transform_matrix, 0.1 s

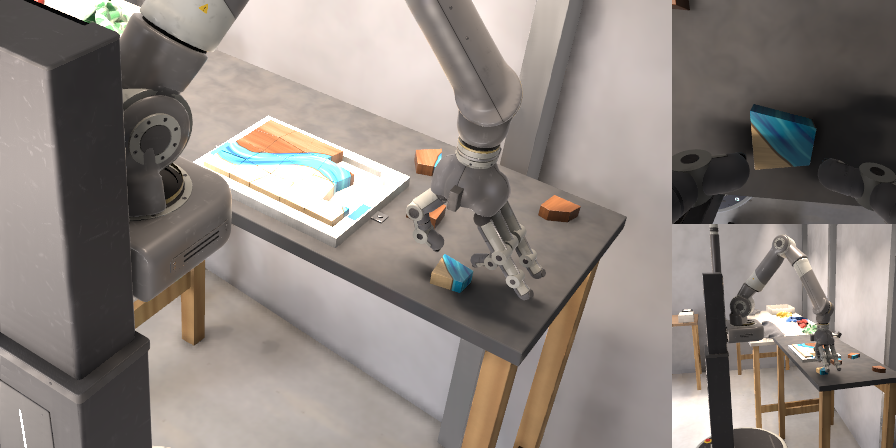R 409 -320 53, 0 0 -100, 5 -100 0, 46, tips 0 -36 158, 30 119 162, 0 34 160, -30 122 159. Base. Camera -679 -729 926, 70 40 -59, 55 -83 9
matrix: 0.999 0.047 0.001 0.409 0.047 -0.999 -0.005 -0.320 0.001 0.005 -1.000 0.053; gripper: 0.046; thumb: 0.000 -0.036 0.158; index: 0.030 0.119 0.162; middle: 0.000 0.034 0.160; ring: -0.030 0.122 0.159
base: 0.000 0.000 0.000

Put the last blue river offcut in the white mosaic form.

matrix: 0.999 0.047 0.002 0.409 0.047 -0.999 -0.004 -0.319 0.001 0.004 -1.000 0.046; gripper: 0.047; index: 0.030 0.124 0.156; ring: -0.030 0.126 0.156
